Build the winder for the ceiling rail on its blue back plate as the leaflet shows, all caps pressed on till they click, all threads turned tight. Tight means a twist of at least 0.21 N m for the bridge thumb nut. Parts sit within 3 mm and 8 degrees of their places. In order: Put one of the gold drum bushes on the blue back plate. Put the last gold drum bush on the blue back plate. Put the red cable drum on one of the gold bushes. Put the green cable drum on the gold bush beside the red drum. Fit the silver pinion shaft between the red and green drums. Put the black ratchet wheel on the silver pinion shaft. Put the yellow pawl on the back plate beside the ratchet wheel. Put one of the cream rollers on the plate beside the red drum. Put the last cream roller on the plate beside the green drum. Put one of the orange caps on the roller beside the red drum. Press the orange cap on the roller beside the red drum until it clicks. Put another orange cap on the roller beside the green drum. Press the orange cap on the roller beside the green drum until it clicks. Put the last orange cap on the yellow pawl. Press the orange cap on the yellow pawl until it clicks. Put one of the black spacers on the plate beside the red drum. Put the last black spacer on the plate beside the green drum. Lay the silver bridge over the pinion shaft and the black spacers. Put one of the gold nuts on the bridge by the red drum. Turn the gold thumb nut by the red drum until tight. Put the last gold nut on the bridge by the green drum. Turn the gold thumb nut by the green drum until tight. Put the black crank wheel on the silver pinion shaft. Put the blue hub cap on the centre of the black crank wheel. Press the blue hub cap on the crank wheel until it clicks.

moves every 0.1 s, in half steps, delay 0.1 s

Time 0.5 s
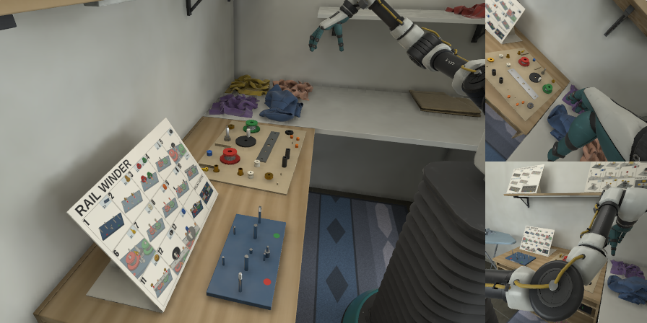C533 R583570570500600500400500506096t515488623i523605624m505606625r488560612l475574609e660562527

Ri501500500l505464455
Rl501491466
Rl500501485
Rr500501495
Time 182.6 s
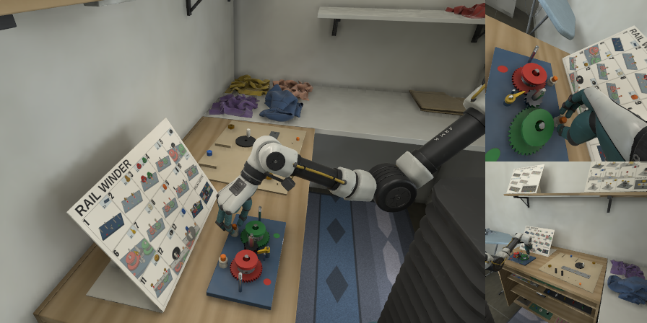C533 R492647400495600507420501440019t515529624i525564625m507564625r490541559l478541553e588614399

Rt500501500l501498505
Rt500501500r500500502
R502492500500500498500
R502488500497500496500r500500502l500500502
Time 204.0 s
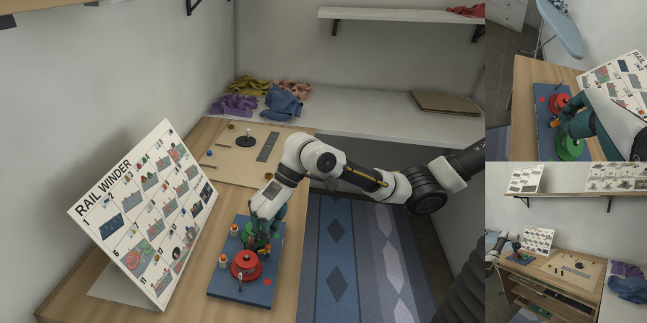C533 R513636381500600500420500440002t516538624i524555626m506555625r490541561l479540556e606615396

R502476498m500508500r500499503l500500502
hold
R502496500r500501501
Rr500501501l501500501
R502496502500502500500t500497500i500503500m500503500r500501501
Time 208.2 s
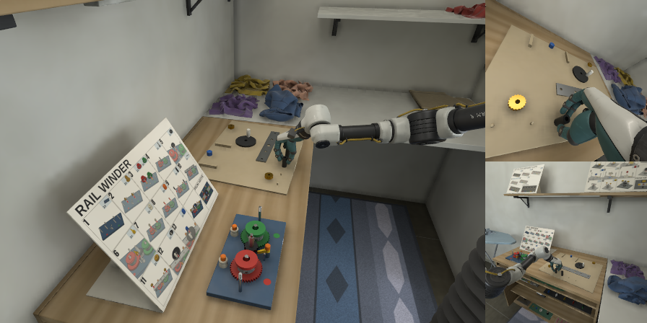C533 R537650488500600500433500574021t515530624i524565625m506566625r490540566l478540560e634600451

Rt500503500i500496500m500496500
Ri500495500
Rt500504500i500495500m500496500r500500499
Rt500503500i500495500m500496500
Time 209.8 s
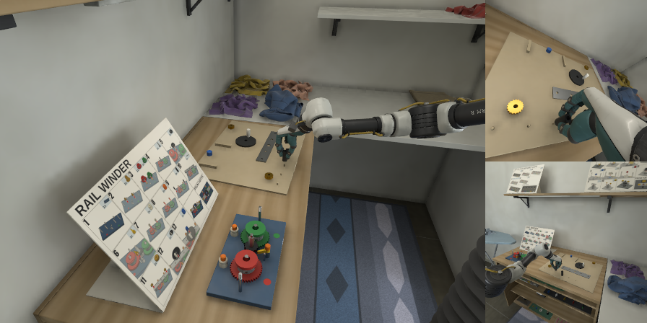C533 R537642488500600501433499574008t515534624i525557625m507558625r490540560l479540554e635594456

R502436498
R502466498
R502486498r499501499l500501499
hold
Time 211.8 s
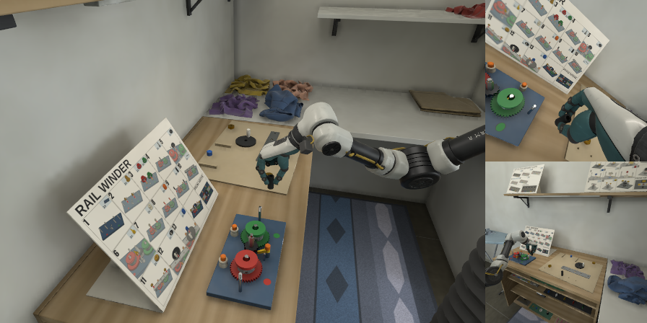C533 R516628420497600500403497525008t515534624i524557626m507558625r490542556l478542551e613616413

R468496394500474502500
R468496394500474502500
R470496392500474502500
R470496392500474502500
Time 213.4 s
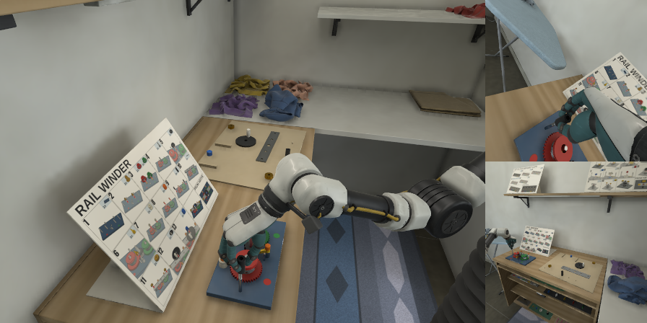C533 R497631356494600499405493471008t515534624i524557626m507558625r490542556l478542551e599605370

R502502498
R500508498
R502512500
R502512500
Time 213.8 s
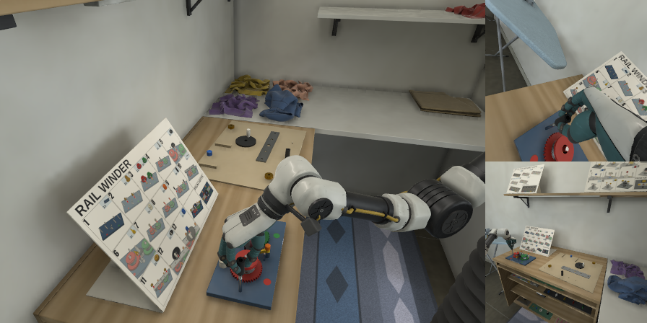C533 R496633356494600499405493471008t515534624i524557626m507558625r490542556l478542551e599606370

R502508500
hold
hold
R504498497502500500500
hold
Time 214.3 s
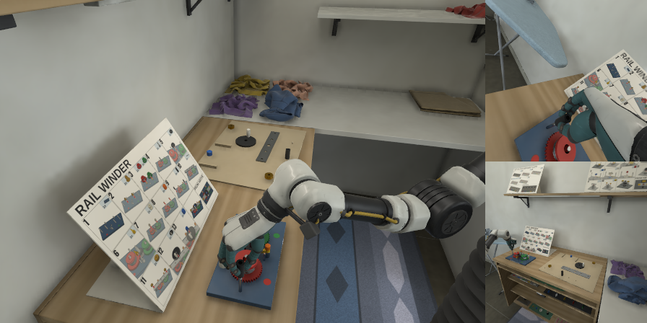C533 R496634357494600499405493471008t515534624i524557626m507558625r490542556l478542551e599606370

hold
R502512500
R502532500
R502546500
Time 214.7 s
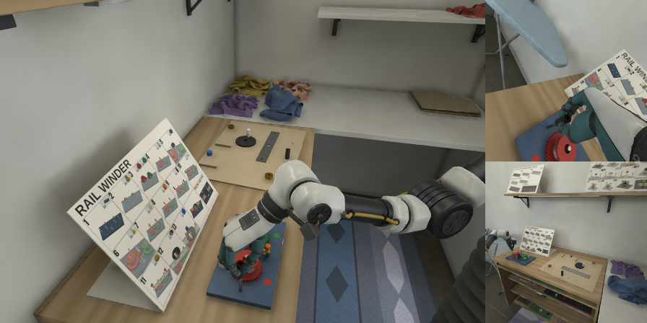C533 R496637356494600500405494471008t515534624i524557626m507558625r490542556l478542551e600607370

R502546500
R504542499
R504534499
R502520498
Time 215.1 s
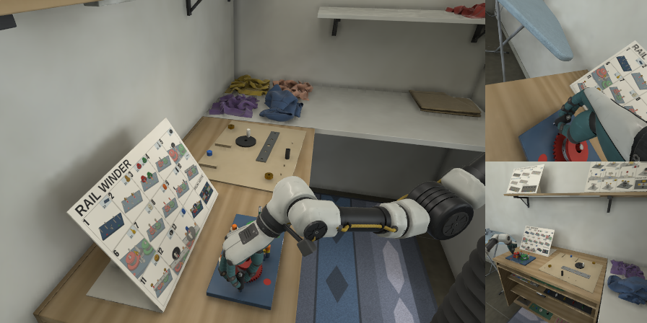C533 R496647357494600499405494471008t515534624i524557626m507558625r490542556l478542551e601608371

hold
hold
hold
Rt501507498i499496499m499497499
Rt501500500i500499500m500499500
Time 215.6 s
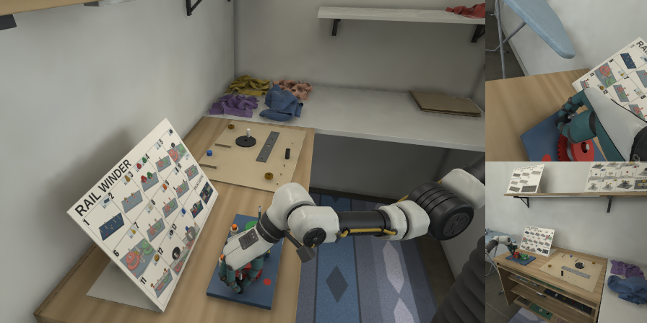C533 R496649357494600499405494471009t515534624i524557626m506558625r490542556l478542551e601608371

Rt500498500i500502500m500502500
Rt500496500i500504500m501504500
Rt500494500i500509500m500507500r500499502l500499501
Rt500494500i499508499m500507500r500497503l501498504
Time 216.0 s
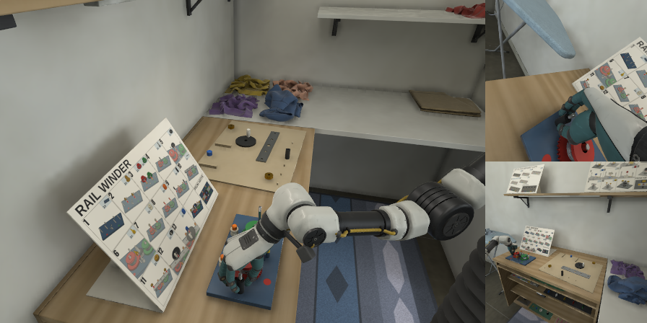C533 R496649356494600499405494471015t515531624i524560626m507561625r490542556l478542551e601608371

Rt500498500i499505499m500504500r500499506l500499503
Ri500501500m500501500r500500504l501498505
Rr500500503l500500503
Rr500500502l500500503
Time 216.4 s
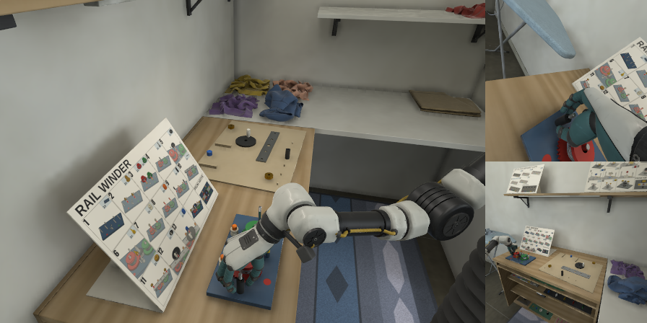C533 R496649356494600499405494471024t516527624i524567625m507567625r490540562l478540556e601608371

R502486500r500500502l500500502
R502470500500500498500r500500502
R502448498501500496500r500500502
R502430498501500494500r500500502l501500501
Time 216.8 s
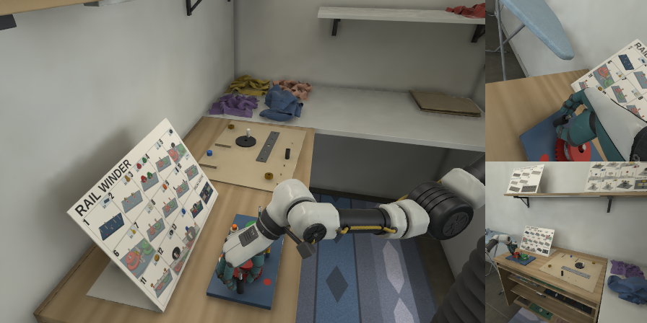C533 R496644357495600500405495471024t516527624i524566626m507566625r490540565l478540558e600607371

R502428498501500494500t499498500i500502500m500502500
R502444500503500493500l501499501
R502464498
R502482498t500499500
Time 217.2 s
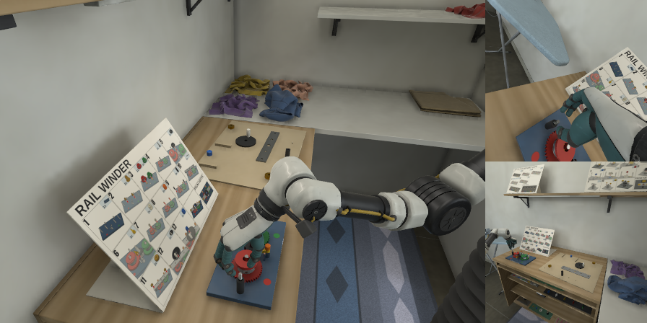C533 R496632356499600501404499471028t515526624i524568626m507568625r490540566l479539560e596603370

R502494498500500498500
R502496500
hold
B499498500
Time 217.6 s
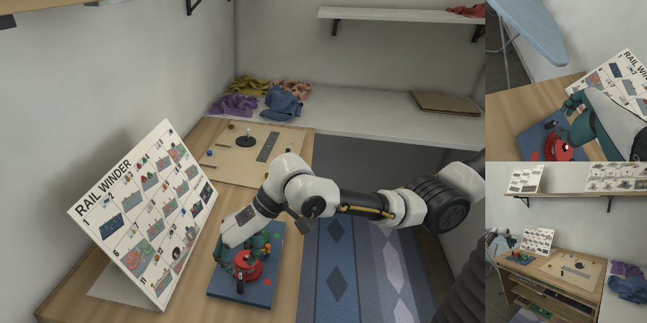C533 R496632356500600501404500471028t515525624i524568626m507568625r490540566l479539560e596602370

B498492500
B495483500
B492474501
B490467501
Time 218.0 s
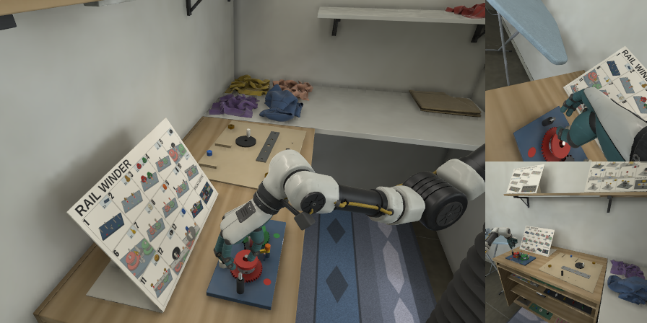C533 R497632362500600501404500471028t515525624i524568626m507568625r490540566l479539560e597602377

B489461500
B488456500
B487454501
B486454501
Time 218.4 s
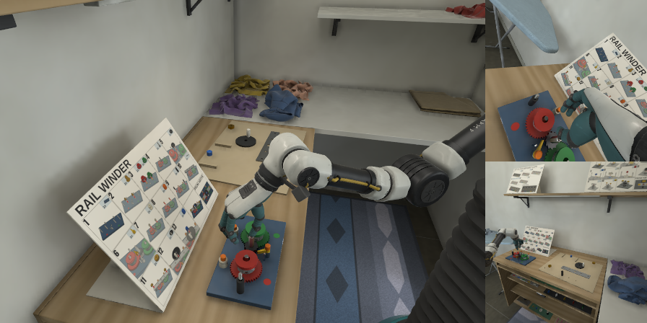C533 R498632380500600501404500471028t515525624i524568626m507568625r490540566l479539560e598602390

B487456501
B488459501
B489463501
B491470500
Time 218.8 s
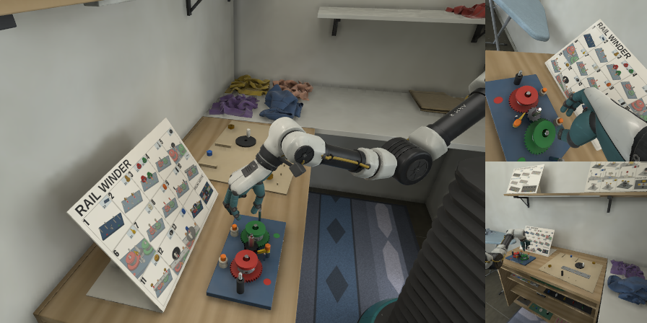C533 R500632399500600500405500470028t515525624i524568626m507568625r490540566l479539560e599602410

B494478500
B497487500
hold
hold
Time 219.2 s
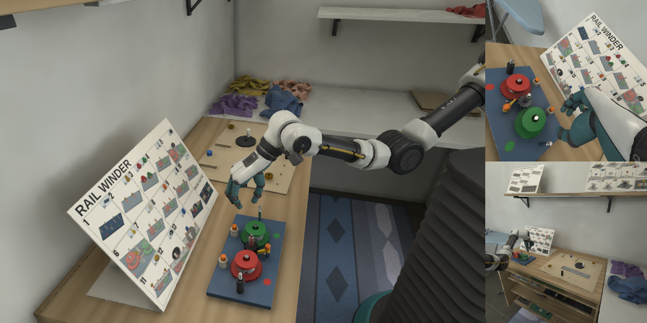C533 R500632407500600500405500470028t515525624i524568626m507568625r490540566l479539560e600602420

hold
hold
hold
hold
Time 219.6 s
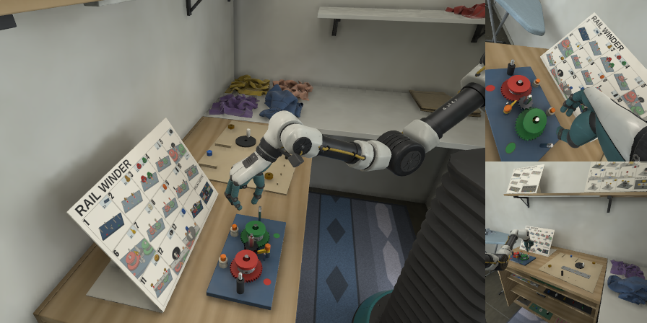C533 R500632407500600501405500470028t515525624i524568626m507568625r490540566l479539560e600602420

hold
hold
hold
hold
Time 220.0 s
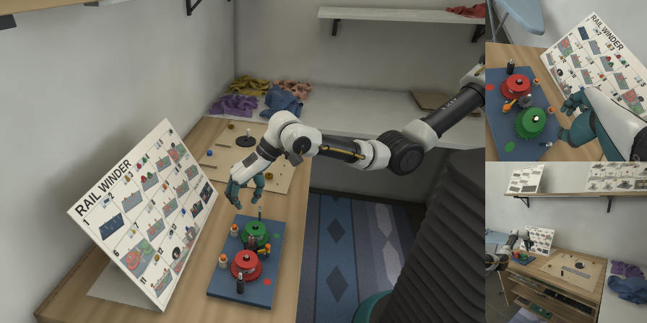C533 R500632407500600501405500470028t515525624i524568626m507568625r490540566l479539560e600602420

R511496518500506500500
R522496543500514500500
R533498569500524500500
R541498588500530500500
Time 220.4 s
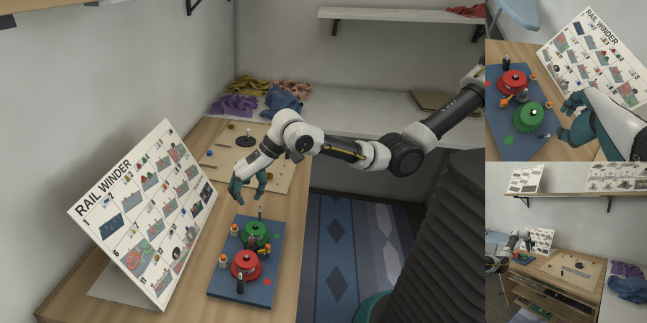C533 R503632413500600501403500477028t515525624i524568626m507568625r490540566l479539560e601605422

R546500597500534500500
R546498597500534500500
R544498598500534500500
R545498600500534500500
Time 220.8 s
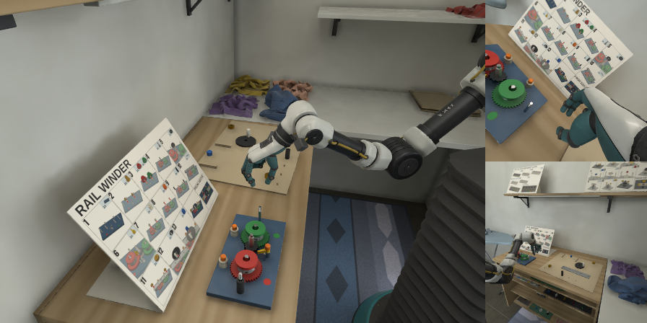C533 R512632433500600500400500501028t515525624i524568626m507568625r490540566l479539560e609614433

R547500599502534500500
R547498599502534500500
R546498597500534498500
R547498599500536498500
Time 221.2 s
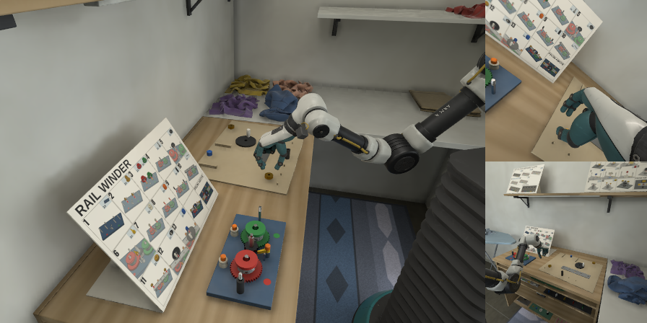C533 R521633454499600500403499526028t515525624i524568626m507568625r490540566l479539560e616619447

R547498599500534500500
R545498600500534500500
R545498600500534500500
R547498599502534500500
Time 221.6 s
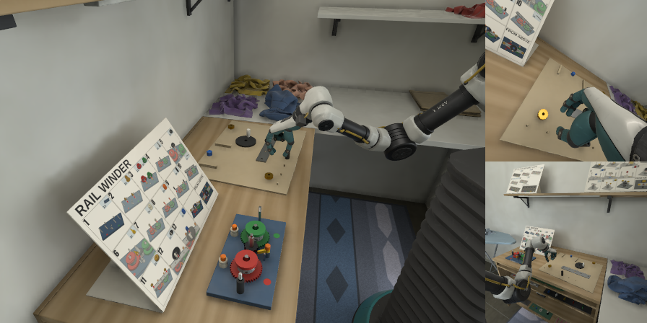C533 R530633476500600500413500549028t515525624i524568626m507568625r490540566l479539560e624620466

R547498599502534500500
R544498594500534500500
R537512581500528500500
R529528560500522500500
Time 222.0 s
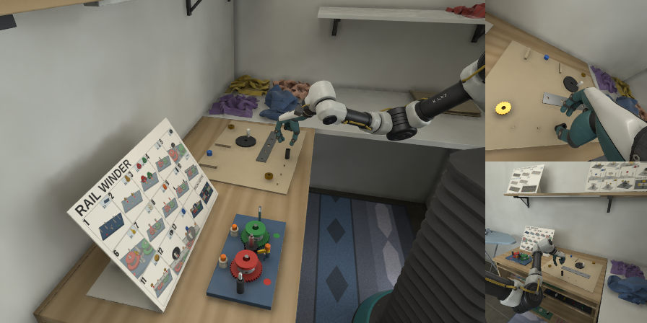C533 R539634496499600500428500569028t515525624i524568626m507568625r490540566l479539560e633613486

R518538533
R508536513500506500500
R502522502
hold
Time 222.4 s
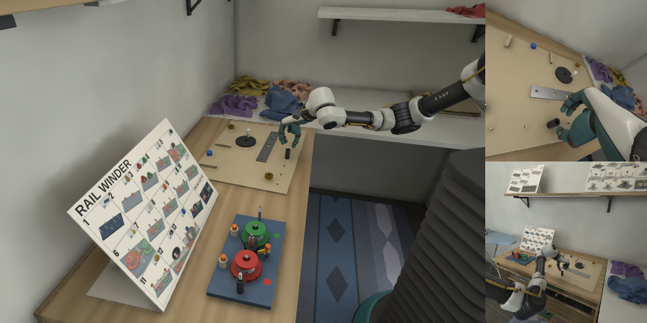C533 R542642503499600500433500575028t515525624i524568626m507568625r490540566l479539560e638611492

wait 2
R502496498
R502498498i500499500
R499512494t500504499i499497499m500498499l500500499
R499528492502498498500t500503500i500497500m500497500l500501500
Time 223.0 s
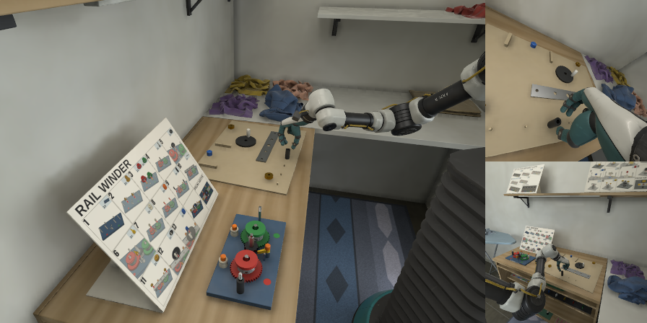C533 R542643503499600500433500575028t515525624i524568625m507568625r490540566l479539560e638611491

R499536492t500504500i500498500m500498500
R499532496t501508498i499496499m499497499r500500497l500500498
R502518498t500501500i500499500m500499500r500501500l500499500
R502504500t500497501i500501500m500500501r500500501
